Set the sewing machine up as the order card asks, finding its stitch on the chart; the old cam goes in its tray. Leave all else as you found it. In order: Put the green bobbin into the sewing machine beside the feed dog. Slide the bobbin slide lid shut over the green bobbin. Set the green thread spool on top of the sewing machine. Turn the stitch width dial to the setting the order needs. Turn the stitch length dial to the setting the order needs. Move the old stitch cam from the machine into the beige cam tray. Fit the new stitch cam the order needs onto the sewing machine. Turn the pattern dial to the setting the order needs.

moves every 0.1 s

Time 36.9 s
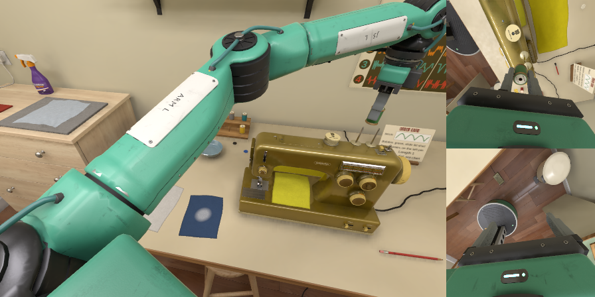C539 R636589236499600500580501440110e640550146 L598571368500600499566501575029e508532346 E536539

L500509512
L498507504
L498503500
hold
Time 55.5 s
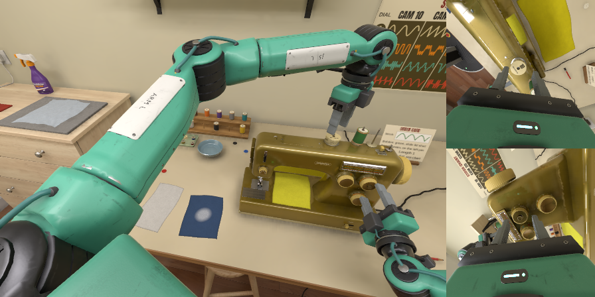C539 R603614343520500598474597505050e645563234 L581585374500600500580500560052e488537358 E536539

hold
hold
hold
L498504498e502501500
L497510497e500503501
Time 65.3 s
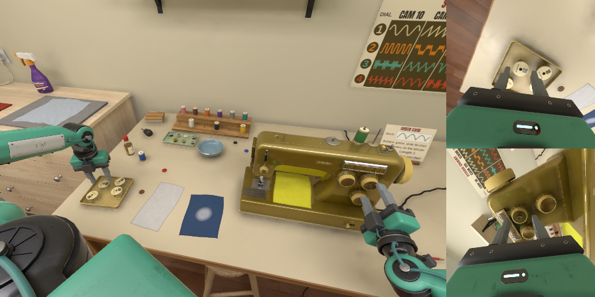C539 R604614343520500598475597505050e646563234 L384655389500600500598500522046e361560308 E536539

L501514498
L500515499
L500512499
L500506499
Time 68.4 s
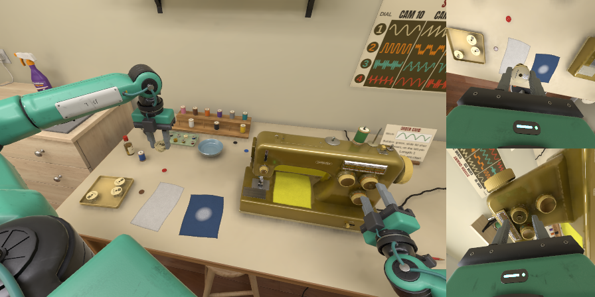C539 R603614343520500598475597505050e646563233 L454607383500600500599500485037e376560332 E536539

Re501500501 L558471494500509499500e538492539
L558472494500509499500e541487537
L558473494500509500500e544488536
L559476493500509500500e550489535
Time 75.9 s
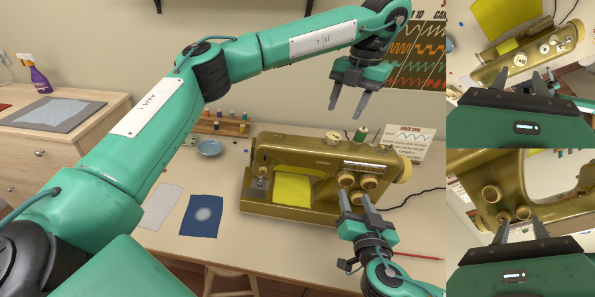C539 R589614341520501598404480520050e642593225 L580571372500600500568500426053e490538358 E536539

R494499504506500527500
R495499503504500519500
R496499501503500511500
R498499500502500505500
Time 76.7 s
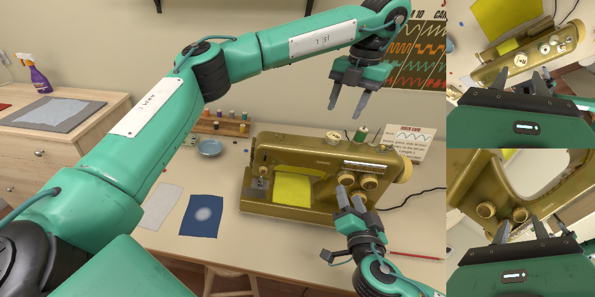C539 R587614343520500598415450517050e640600224 L580571373500600500568500426053e490538358 E536539

R503498511
R505498518
R506498521
R505498518
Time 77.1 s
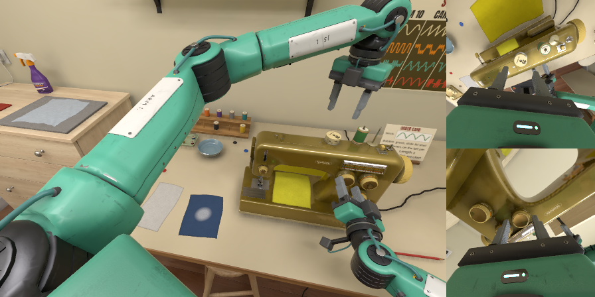C539 R589613351520500598415450517050e639599228 L580571373500600500568500426053e490538358 E536539

R502499511
R501499505
R499498501500500500480
hold
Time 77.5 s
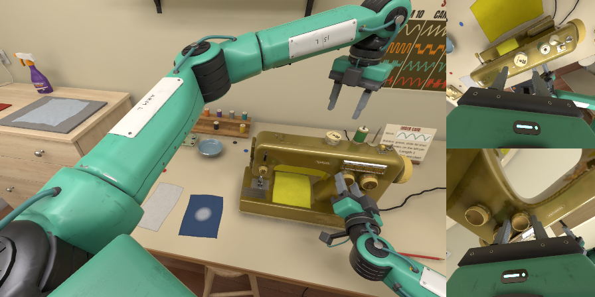C539 R590613353520500598415450517041e638599230 L580571372500600500568500426053e490538358 E536539

R499499499
hold
R499499499499500498500
R499499499498500491500e502490505
R499499499497500482500
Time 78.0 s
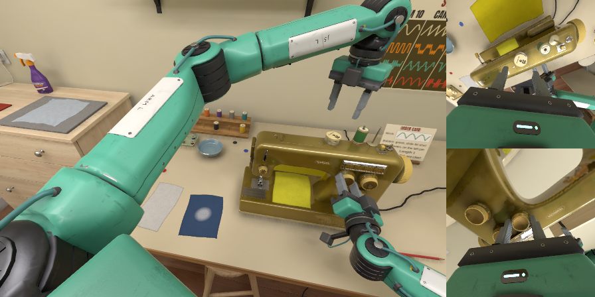C539 R590613353520500598413455518041e638597231 L580571372500600500568500426053e490538358 E536539

R499499499494500470500
R499500499492500461500
R499500499491500457500e503469516
R499500499491500456500
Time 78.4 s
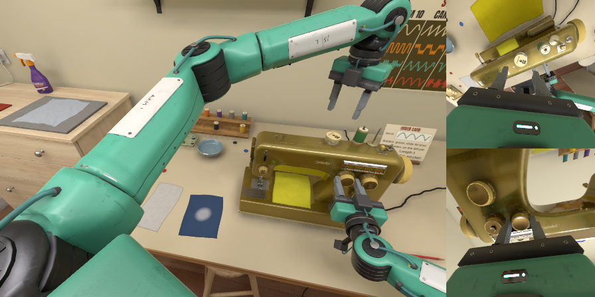C539 R590613353520500598402499520041e640587236 L580572372500600500568500426053e490538358 E536539

R498500499491500455500
R499500499491500456500e498466518
R499500499491500456500
R499500498491500456500
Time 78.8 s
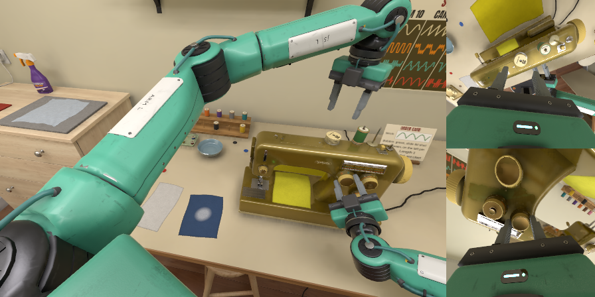C539 R590613353520500598429569515041e639572243 L580571372500600500568500426053e490538358 E536539

R499500498491500456500
R499500498491500455500
R499501498491500455500e492479514
R499501498492500458500
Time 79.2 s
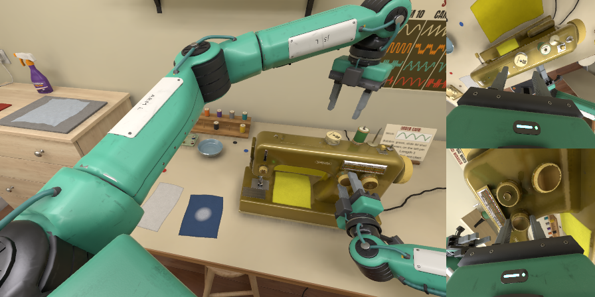C539 R590613353520500598488599502041e636560250 L580571372500600500568500426053e490538358 E536539

R499501498493500467500
R499501498495500477500
R499501498497500488500
R499501498499500496510
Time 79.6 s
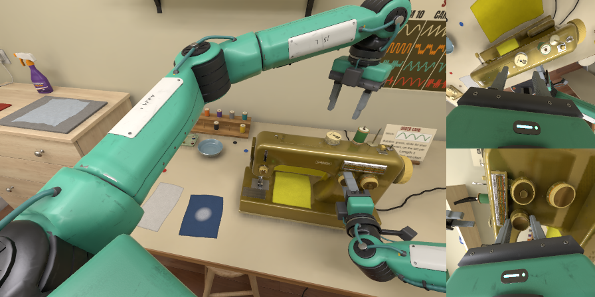C539 R590613353520500598525597495041e633553254 L580572372500600500568500426053e490538358 E536539

R499501498500500499509
hold
hold
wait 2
R498499496
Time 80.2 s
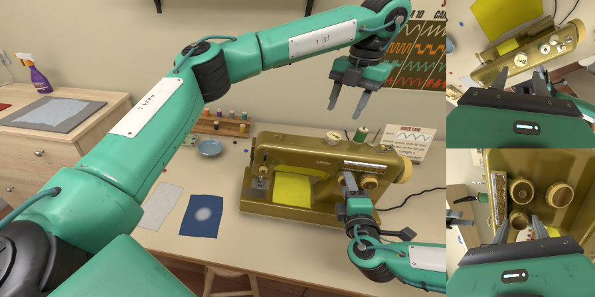C539 R590613353520500598526597495050e633553254 L580571372500600500568500426053e490538358 E536539

R498499490
R498499481
R499499472
R502499464
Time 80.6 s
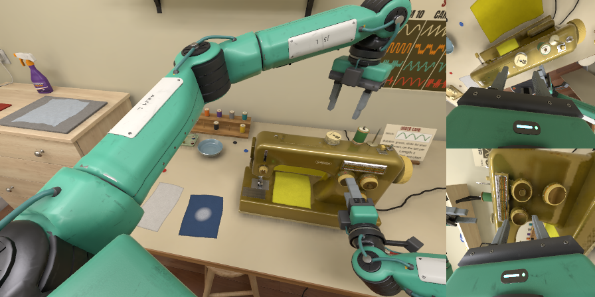C539 R589613345520500598525597495050e635553251 L580571372500600500568500426053e490538358 E536539

R507499460
R509498459
R508498462
R506499471
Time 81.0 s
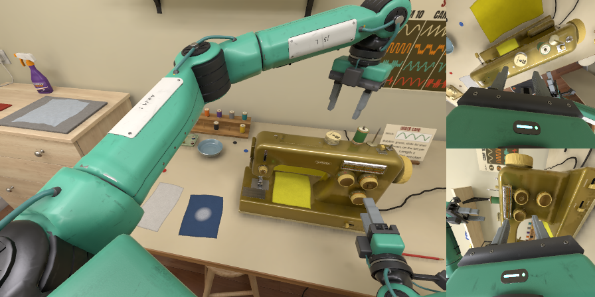C539 R592613328520500598525597495050e642553240 L580571372500600500568500426053e490538358 E536539

R504500481500500500500
R502499491
hold
hold
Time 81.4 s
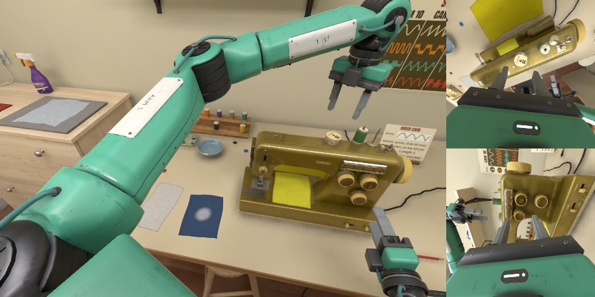C539 R594613323520500598525597495050e644553236 L580571373500600500568500426053e490538358 E536539

L499499499
hold
hold
hold
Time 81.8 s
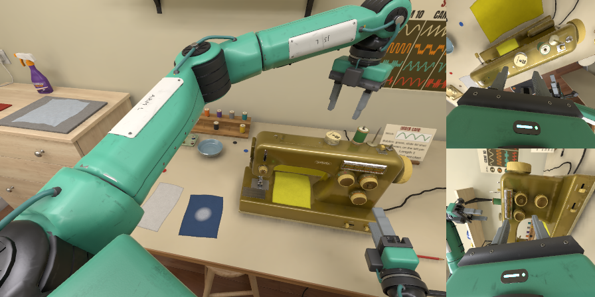C539 R594613323520500598525597495050e643553236 L580571372500600500568500426053e490538358 E536539

hold
hold
hold
hold
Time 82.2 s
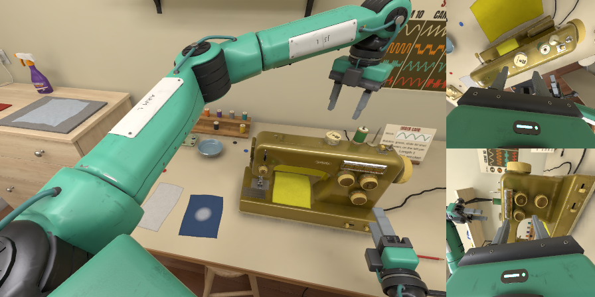C539 R594613323520500598525597495050e643553236 L580571372500600500568500426053e490538358 E536539

done
